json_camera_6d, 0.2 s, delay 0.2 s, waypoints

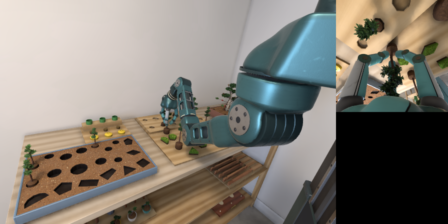R -2 58 921, -10 92 38, 75 32 -58, 19, tips 0 -17 153, 16 9 153, -15 9 153. Base. Camera 477, 10 -92 -37
{"arm": {"position": [-0.002, 0.058, 0.921], "rotation": [0.654, -0.226, 0.722, 0.750, 0.317, -0.580], "gripper": 0.019, "thumb": [0.000, -0.017, 0.153], "index": [0.016, 0.009, 0.153], "middle": [-0.015, 0.009, 0.153]}, "base": [0.000, 0.000, 0.000]}

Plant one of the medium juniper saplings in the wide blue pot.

{"arm": {"position": [-0.002, 0.057, 0.920], "rotation": [0.654, -0.226, 0.722, 0.750, 0.317, -0.580], "gripper": 0.006, "thumb": [0.000, -0.010, 0.153], "index": [0.009, 0.005, 0.153], "middle": [-0.010, 0.006, 0.152]}, "base": [0.000, 0.000, 0.001]}
